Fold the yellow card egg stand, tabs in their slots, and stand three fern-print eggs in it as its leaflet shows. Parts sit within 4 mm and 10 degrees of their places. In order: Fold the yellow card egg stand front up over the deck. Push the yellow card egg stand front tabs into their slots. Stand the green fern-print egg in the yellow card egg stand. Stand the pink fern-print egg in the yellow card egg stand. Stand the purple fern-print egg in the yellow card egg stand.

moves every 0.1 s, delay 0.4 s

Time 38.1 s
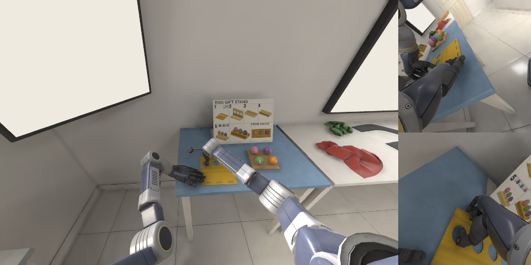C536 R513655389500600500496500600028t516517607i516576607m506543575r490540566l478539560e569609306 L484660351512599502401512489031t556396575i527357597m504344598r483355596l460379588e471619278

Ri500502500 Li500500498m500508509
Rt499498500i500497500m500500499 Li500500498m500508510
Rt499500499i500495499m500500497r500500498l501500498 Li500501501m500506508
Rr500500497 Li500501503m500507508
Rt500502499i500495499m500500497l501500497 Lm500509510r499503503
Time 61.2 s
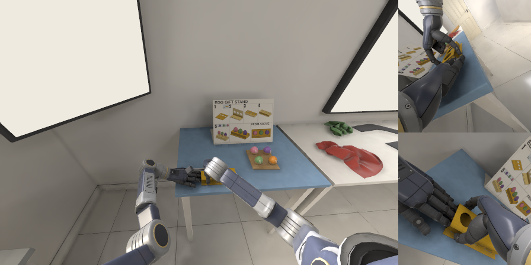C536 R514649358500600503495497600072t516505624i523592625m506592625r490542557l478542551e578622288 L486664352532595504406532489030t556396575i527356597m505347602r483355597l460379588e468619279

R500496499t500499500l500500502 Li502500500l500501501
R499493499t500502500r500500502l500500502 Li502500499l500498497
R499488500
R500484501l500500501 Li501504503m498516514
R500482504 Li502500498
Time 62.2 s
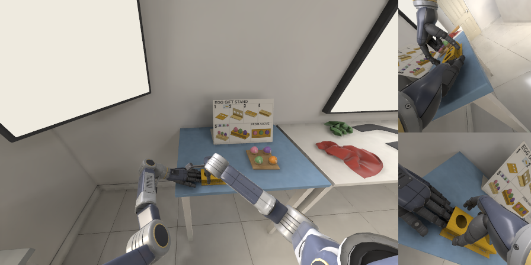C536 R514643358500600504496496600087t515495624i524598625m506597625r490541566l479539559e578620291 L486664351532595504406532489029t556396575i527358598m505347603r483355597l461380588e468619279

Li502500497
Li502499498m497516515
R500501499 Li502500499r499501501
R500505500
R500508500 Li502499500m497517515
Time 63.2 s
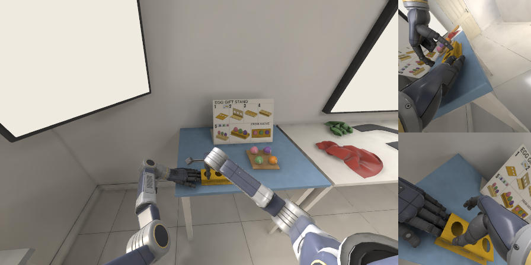C536 R514642363500600504496496600087t515495624i524598625m506597625r490541566l478539560e577618294 L486664351532595505406532489030t556396575i526357595m504346601r482355597l461379588e468620278

L490497498499500499500m498515513
Rt500503501 L485499498i502499500m499511510
Rt500504501 L481499498500500501500m500509508
L478495498500500502500i499499499m500509507
R500505499 L478488498499500503500i498499500m501506505l500501501
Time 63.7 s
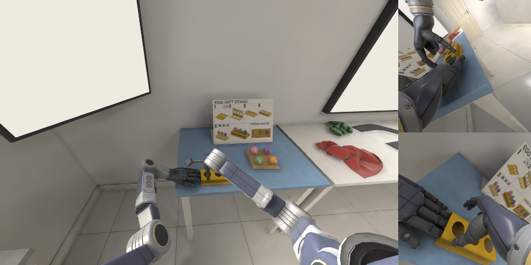C536 R513644363500600503496497600089t515494624i524598625m506597625r490541566l478539560e577618293 L486663351533594504406533489027t556396575i527358597m503351606r482356598l461379588e468619279

Rt501504501 L480479498499500503500m501503502l499498497
Rt501505501 L483474499500500503500m501494496r501500500
L487477499500500503500m501489491
L491483499m501489490
Rt502505501 L496491499
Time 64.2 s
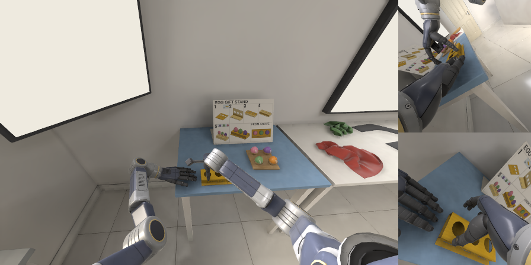C536 R514644363500600503496497600088t514494624i524598625m506597625r490541566l478539560e578618294 L476660350533594504406533489022t556396575i528356597m503362616r482356598l461380588e465618281

Rt502506501 Lm500494494
L500500500
hold
Lm500499498
Rt502506501 Lm500498498
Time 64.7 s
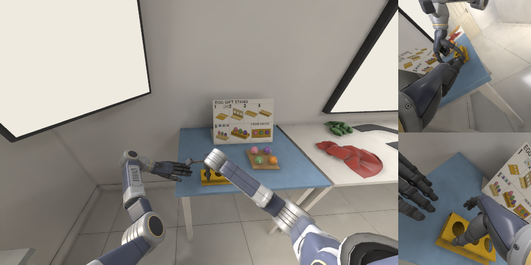C536 R514644363500600503496497600088t514494624i524598625m506597625r490541566l478539560e578618294 L470650350530595504405530489028t556396575i527356597m504350606r483356598l460379588e464617283

Rt502507501
hold
R500502499 L500498499m500500499
R500493499 L500490499m500501501
R500481500 L499481499m500502502
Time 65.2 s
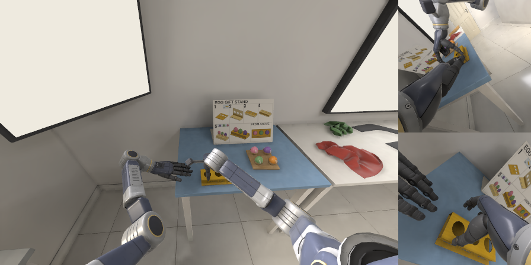C536 R514644363500600503495497600088t515494624i524598625m506597625r490541566l478539560e578618294 L470650350530595503405530489030t556396575i527356597m504347603r483356598l460379588e463617283

R501468500t500501500 L494472498m500501501e502490509
R505463499501501500500t499503499i500494500m500495500 L488468497e495491510
R515471501501503500500t499509499i500487500m500488500 L481471497e473503503
R524480504501505500500t499504500i500488500m500488500 L476477496e454511497
R531485506501507500500t499505500i500494500m500495500 L474481494e450509495
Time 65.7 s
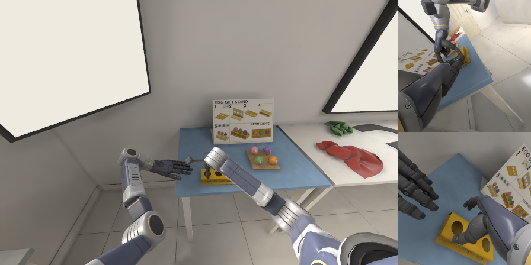C536 R514640362500600503496497600082t516501625i524598625m506597625r490541566l478539560e577617294 L469646350530595503405530489030t556396575i527356597m504346601r483356598l460379588e464616283

R541489508501509500500 L474481494e452503495
R551492509501511499500t500508500i500498500m500499500r500500499l500500499 L475481494e457498497
R554493509501511499500t500499500i500499500m501500500r500499500l501500500 L480485495e467496498
R553493510502511500500t500499500m500498500 L487490496e478496499
R553492510502512500500t500498500r500500501l500500501 L494495498
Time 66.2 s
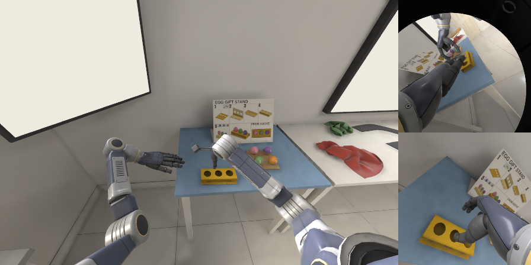C536 R524626364500600505503495600064t515507625i523585625m506586625r490541566l478539560e582612297 L459631348529596504405529489030t556396575i527356597m504347602r483356598l460379588e449617284

R553493510501512499500e515495492
R553493510501511499500e515494493
R553493509502511499500e514494494 L500500499
R553492509502512499500e512494495
R549497509501511499500e509495495
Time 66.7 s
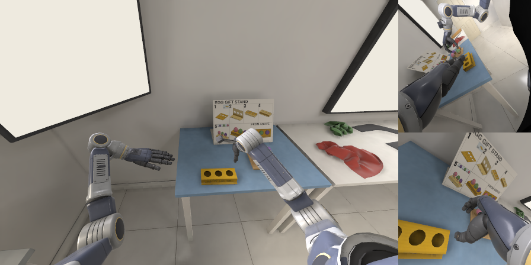C536 R552622370502600507524493597061t515509624i523584625m506585625r490540566l479539559e591612290 L450625347530595504405530489030t556396575i527356597m504347602r483356598l460379588e434617282

R536511507501508500500e504502492
R523523504501505500500e500509489
R510525501
R502519499
R498510498
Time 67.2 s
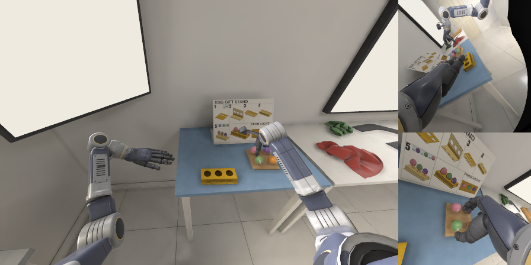C536 R581619376505600508544491589060t515509624i523584625m506585625r490540566l478539560e598609287 L450625347530595503405530489030t556396575i527356597m504347602r483356598l460379588e434616282

hold
R499499499
hold
hold
R500506499
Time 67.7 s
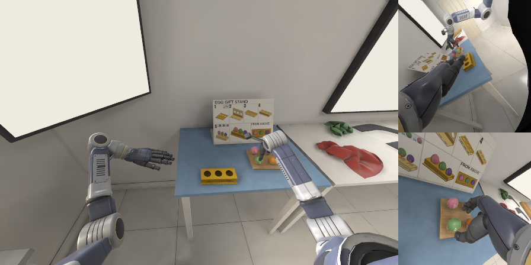C536 R587630377505600509548490587060t515509624i523584625m506585625r490540566l478539560e597613282 L450625347530595503405530489030t556396575i527356597m504347602r483356598l460379588e434616282

R500513499
R500517499
R500516499
R500515499
R500513499
hold
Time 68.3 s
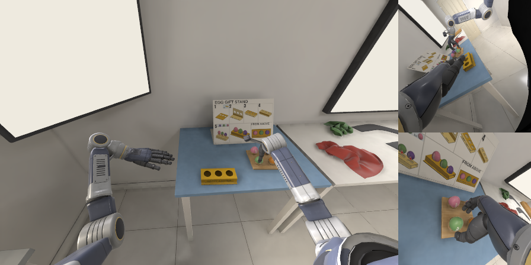C536 R587633378505600509548490587060t515509624i523584625m506585625r490540566l478539560e597615281 L450625347530595503405530489030t556396575i527356597m504347602r483356598l460379588e434616282

R500501499
hold
Rt500505500i500495500m500495500
hold
Ri500495500m500495500
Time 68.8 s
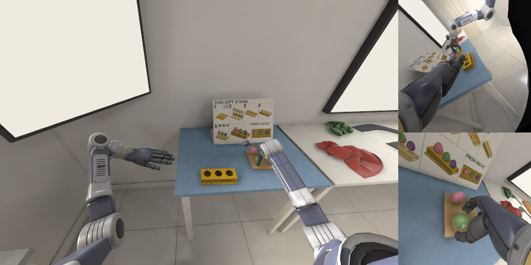C536 R588640378505599509548490587060t515509624i523584625m506585625r490540566l478539560e595618278 L450625347530595503405530489030t556396575i527356597m504347602r483356598l460379588e434616282

Rt500504500i500495500m500495500
Rt500504500i500495500m500495500
Rt500504500i500495500m500495500
Rt500504500i500495500m500495500
Rt500504500i500496500m500495500
Rt500504500i500496500m500495500
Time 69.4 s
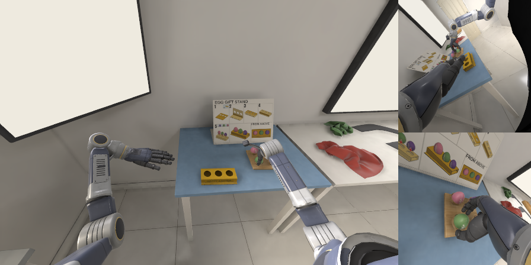C536 R588640378505599509548490587047t515515625i523577625m506578625r490540566l478539560e595618278 L450625347530595503405530489030t556396575i527356597m504347602r483356598l460379588e434616282

Rt500505500i500501500m500495500
Rt500501500i500501500m501500500
R499500498t500504499i500498500m500498499r500500499l500500499
Rt500508498i500495499m500495498r500500497l501500497
Rt500504499i500497500m500496499
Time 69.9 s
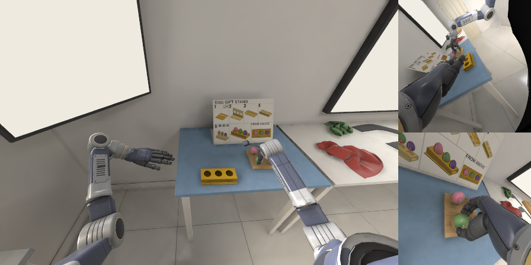C536 R588640378505599509548490587036t515520625i524571625m506571626r490540566l478539560e595618278 L450625347530595503405530489030t556396575i527356597m504347602r483356598l460379588e434616282

R499496499t500505499i500497499r500500497l501500497
R499490499t500506499i499496499m500495498r500500497l500500498e504494504
R499482499l500500498e506491507
R500475499t501508499m500495499r500500497l500500498e506490509
R500471499m500496499l500501498e506488511
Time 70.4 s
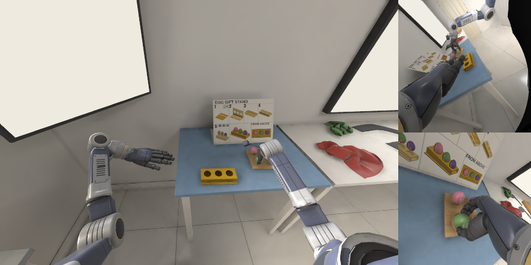C536 R588640378505599509548490587034t515522624i524572625m506571625r491540564l479539557e595618278 L450625347530595503405530489030t556396575i527356597m504347602r483356598l460379588e434616282

R500468499r499500497l500501498e506486513
R500470499e505486512
R500477499r500501498l500501498e504489509
R499486499
R499493499
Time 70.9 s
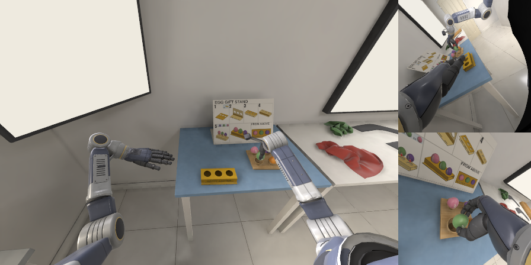C536 R587628378505599509548490587033t516522624i523571625m506570625r491540560l479540554e597614282 L450625347530595503405530489030t556396575i527356597m504347602r483356598l460379588e434616282

Rt500508499r499501499
hold
hold
hold
hold
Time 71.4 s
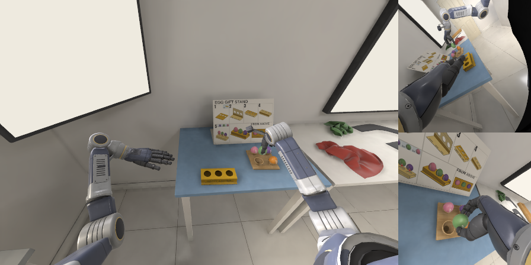C536 R587620378505599509548490587033t516522624i523571625m506570625r490541557l478541552e599609285 L450625347530595503405530489030t556396575i527356597m504347602r483356598l460379588e434616282

R490499496
R480498492
R469498489500499500500
R461498486499498501500e491502508
R455498484498498502500e489501510
R452497483i500496500r500501499e486501513
R451497483499499501500t499508498i500497500e484501514
